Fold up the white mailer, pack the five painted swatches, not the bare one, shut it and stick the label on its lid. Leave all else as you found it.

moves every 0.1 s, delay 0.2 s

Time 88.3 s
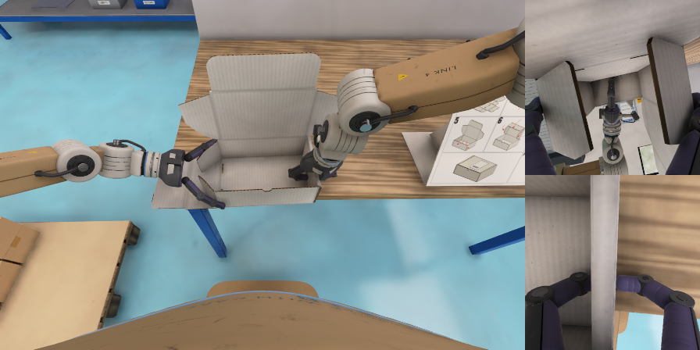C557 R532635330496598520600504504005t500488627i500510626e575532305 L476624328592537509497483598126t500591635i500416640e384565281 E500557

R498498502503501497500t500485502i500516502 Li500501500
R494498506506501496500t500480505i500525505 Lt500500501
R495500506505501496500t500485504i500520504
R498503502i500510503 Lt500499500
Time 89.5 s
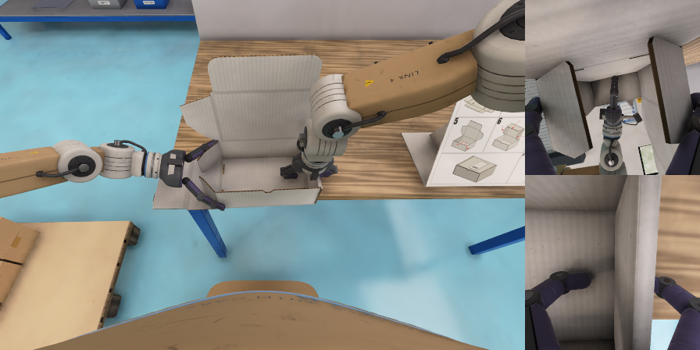C557 R531635333504597526600496501047t500469629i500533632e568533305 L476625328593537509498482598126t500591635i500415639e385565281 E500557

Rt500490506 L506499501503500500500t500505496i500495497
L506499501504500500500t500510491i500482488
Rt500489506 L505499501t500510492i500482487
Rt500489506 L495497499498500502500t500508493i500488491
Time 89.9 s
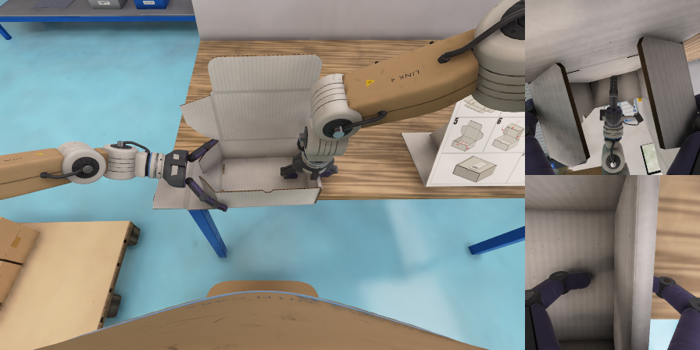C557 R531635333504597526600496501047t500469629i500533632e568533305 L478625329593536511497477597126t500597630i500407635e385566281 E500557

L482494498493499503500t500505495i500498498
Rt500488506 L474492498490499505500i500501500
Rt500488507 L471493498489500507500t500502498
L470494498489500509500t500501499
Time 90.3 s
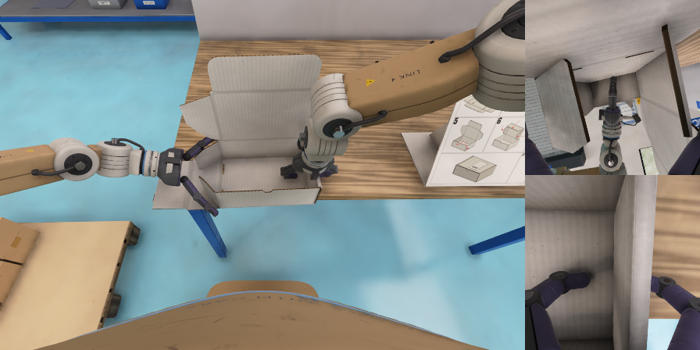C557 R531635333504597526600496501048t500468630i500533632e568533305 L472623329591541509497485599126t500601627i500398629e382562280 E500557

Rt500487507 L470494498489500510500i500497498
L480495499492500507500i500497498
Rt500486507 L493497499497500503500
hold
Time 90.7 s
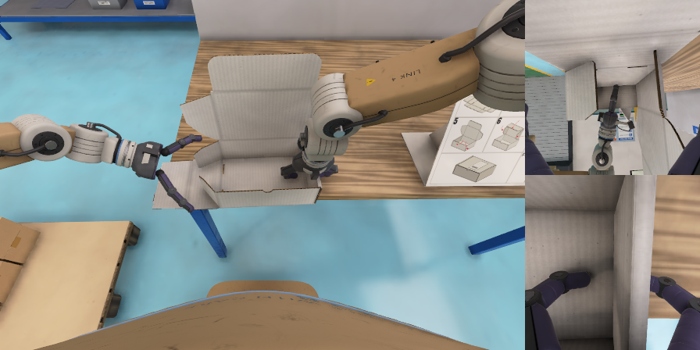C557 R531635333504597526600496501048t500468630i500533632e569533305 L460621328585552503497500600126t500602626i500398629e379555280 E500557

Rt500485507 L501499500
L501499500
Rt500485506
Lt500497502i500503502
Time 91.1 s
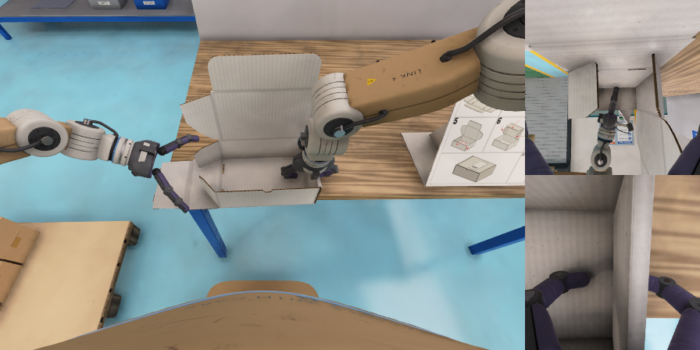C557 R531635333504597526600496501048t500468631i500533632e569532305 L460622328585553502497500600126t500602626i500398629e379554280 E500557

Lt500490509i500511508
Rt500485505 Lt500480516i500520514
Lt500476517i500524515
Li500519511
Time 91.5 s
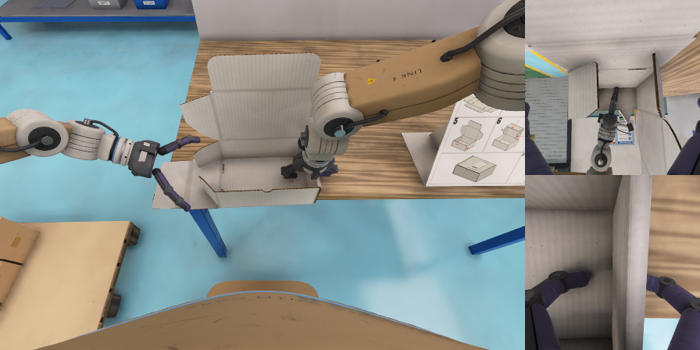C557 R531635333504597526600496501049t500467631i500533632e569532305 L460622328585553502497500600126t500592635i500407636e379554280 E500557

hold
Rt500490505
hold
Rt500491505 L500498499500500501500t500497500i500505500
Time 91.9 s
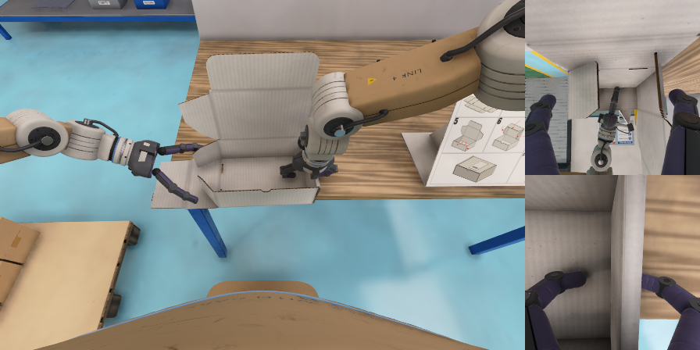C557 R531634333503596526600496501052t500464631i500533632e569532305 L460622328585553502497500600126t500574646i500425646e379554280 E500557

Rt500491505 L493495500500499507500t500488500i500513500
Rt500492505 L486491500500498514500i500512500
Rt500492505 L489491500499498517500t500490500i500512500
Rt500493505 L498494499499499517500t500493500i500510500
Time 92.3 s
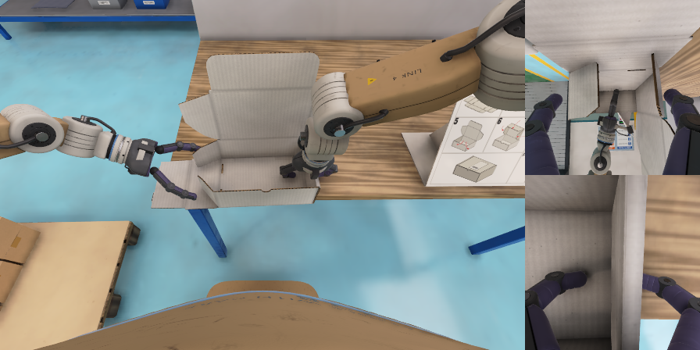C557 R530634333503596526600496501052t500465631i500533632e569532305 L456620328579561504496500600111t500564647i500437647e377550280 E500557

L504497499499500515500t500495500i500505500
Rt500493505 L505497500499500514500t500495500i500504500
L504498500500500510500t500504500i500504500
Rt500494505 L503499499500500507500t500496501i500516500
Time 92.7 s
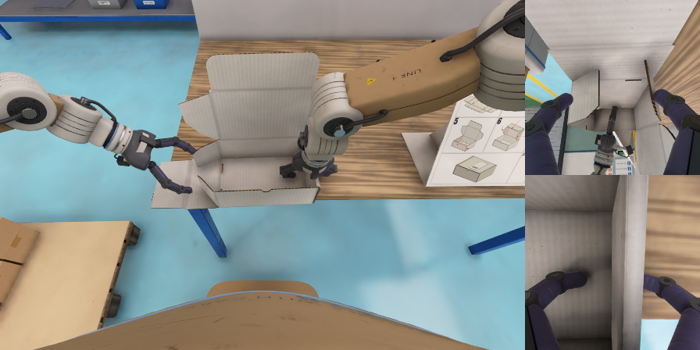C557 R530634333503596526600496501051t500465631i500533632e569532305 L456619328564577503494500600095t500557647i500445647e380544284 E500557

L503499498500500504500t500484500i500529498
Rt500494505 L503498499500501503500t500475499i500533496
Rt500494505 Lt500501499i500488500
Lt500512499
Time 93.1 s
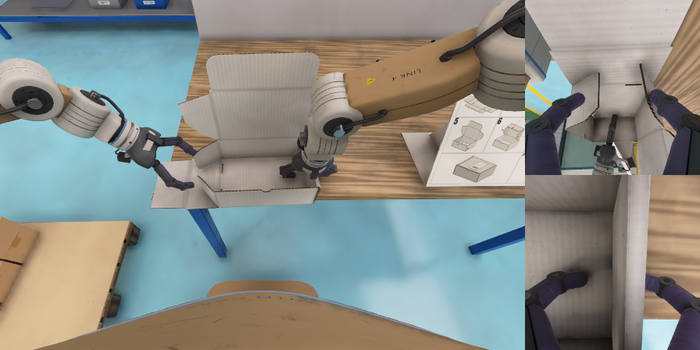C557 R530634333503596526600496501050t500466631i500533632e569532305 L457619328558581503495500600056t500543647i500470645e382542286 E500557

Rt500494505 Lt500516499
Lt500505499
Rt500494505
Rt500495505 Lt500498500
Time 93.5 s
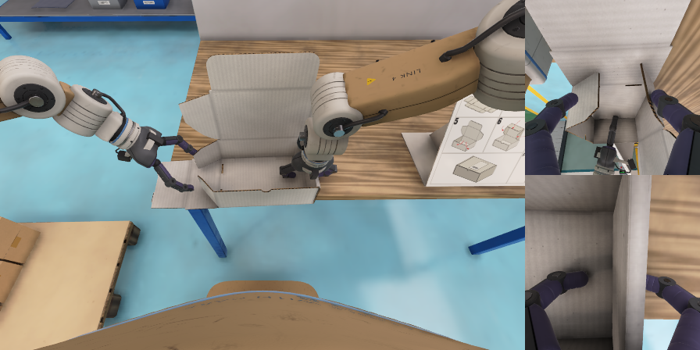C557 R530634333503596526600496501050t500466631i500533632e569533305 L457619328558582503495500600090t500555646i500449647e382542287 E500557

L506499499e504497505
L518499500
L527499500
Rt500494504 L530499501
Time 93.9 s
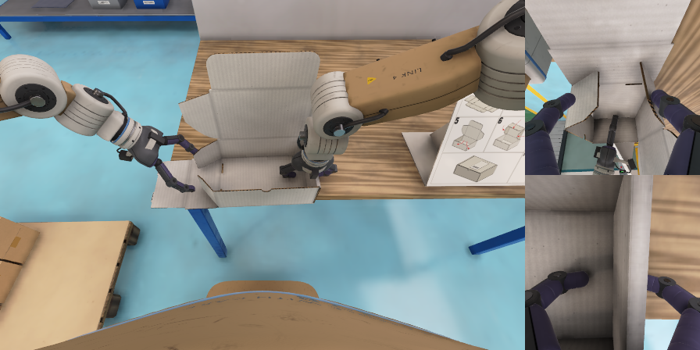C557 R530633333503596526600496501050t500467631i500533632e569532305 L460618328558582503495500600090t500554646i500448647e385541288 E500557

Rt500495504 L532499501
L532499500500500500500
L533498500
L534498500
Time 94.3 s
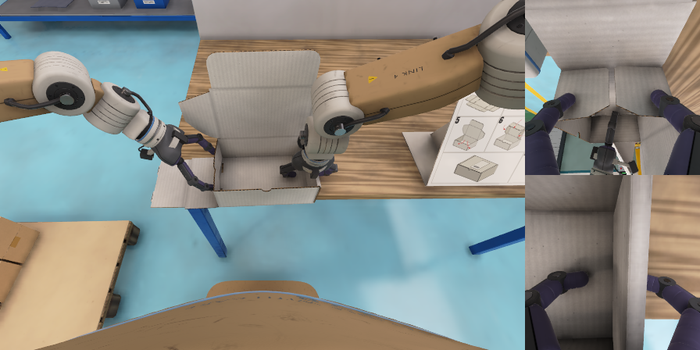C557 R530634333503596526600496501049t500467631i500533632e569532305 L474619329557582503495500600089t500553646i500448647e392542294 E500557

L524494500
L499482499i500498500
L478471498
L470468498t500502501i500497500
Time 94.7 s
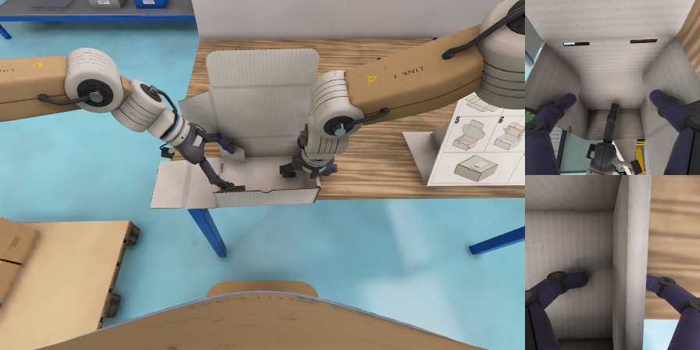C558 R530634333503597526600497501050t500466631i500533632e568532305 L479616329557582503495500600087t500552646i500448647e396541296 E500557

Rt500496504 L474472498
L486485498t500501500i500499500
L497495499t500499500i500501500
hold
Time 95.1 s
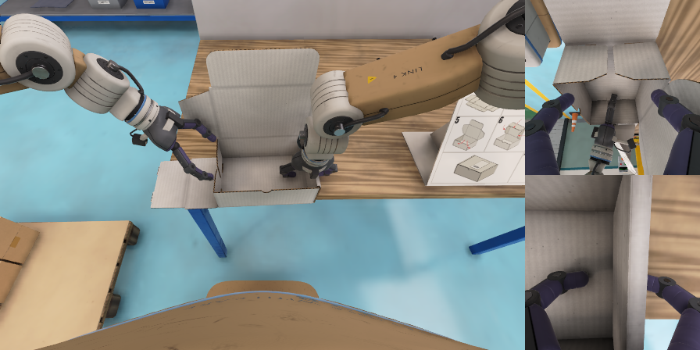C557 R530634333503596526600496501050t500466631i500533632e569532305 L469605329558582503495500600092t500554647i500446647e388535292 E500557

hold
Rt500496504
hold
L500499499t500496500i500504500
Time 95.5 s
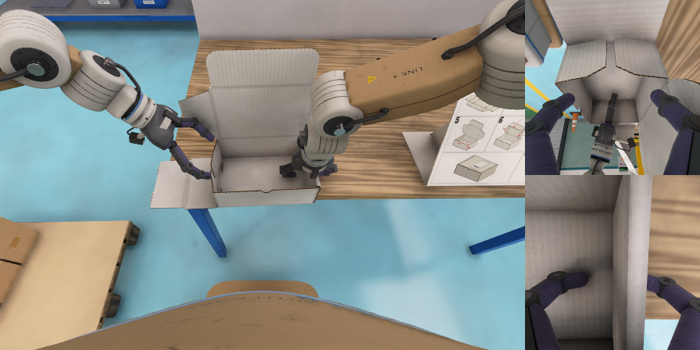C557 R530634333503596526600496501050t500466631i500533632e569532305 L469605329557582503495500600090t500553647i500447647e389535292 E500557

L496498497505505501500t500489497i500512497
L491497496510511501500t500490496i500512495
L489497495512514501500t500492495i500512491
Rt500497504 L488498495512514501500t500495495i500506493e490494492
L488498495512515501500t500495496i500502500
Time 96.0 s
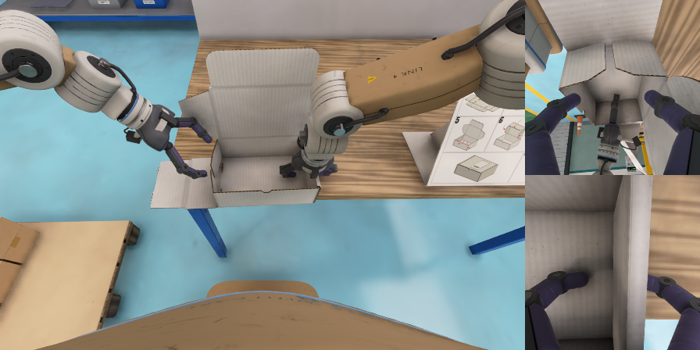C557 R530634333503596526600496501050t500466631i500533632e569532305 L467605328557582505505490599068t500543643i500459643e385534289 E500557

L488497495512515501500t500491496i500509500
L488497494512514501500t500498498i500500499
L488497495512514502500t500498502i500508497
L489497495512514502500t500494501i500513495
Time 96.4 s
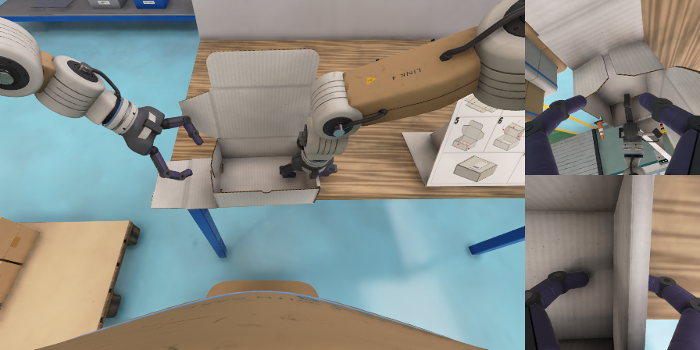C557 R530634333503596526600496501049t500467631i500533632e569532305 L461605326557582507527473592052t500535638i500466640e380533285 E500557

L489497495512514501500t500503500i500496499
L488497495512514501500t500504497
L488497495511514501500
L488498495511514501500
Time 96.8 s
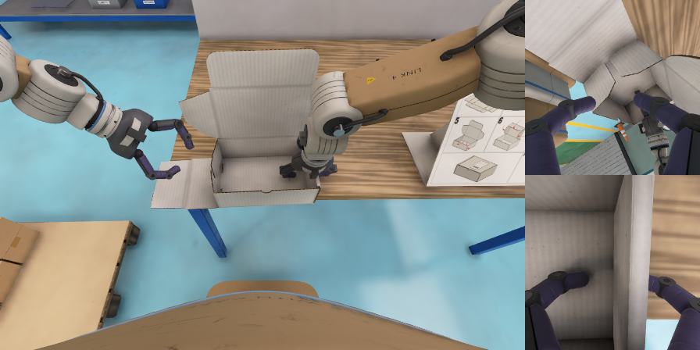C557 R530634333503596526600496501049t500467631i500533632e569532305 L455604324558581511548456576052t500536638i500468637e376532280 E500557

Rt500496503 L488498495512515501500
L488497495512515501500
L489497495512514501500
L489497495512514501500
